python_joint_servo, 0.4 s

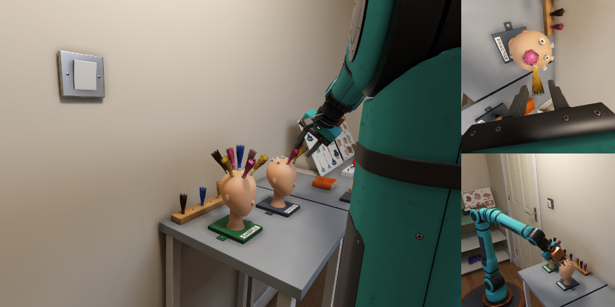R joints 37 -5 104 30 54 9, 634 -315 215, 62 5 -79, 66 52 55, 40. Camera -81 214 368, 91 -35 -21, -35 -94 5
arm.servo_j([0.644, -0.087, 1.818, 0.532, 0.950, 0.149])
arm.gripper.move(0.040)

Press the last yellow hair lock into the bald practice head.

arm.servo_j([0.629, -0.105, 1.772, 0.479, 1.023, 0.211])
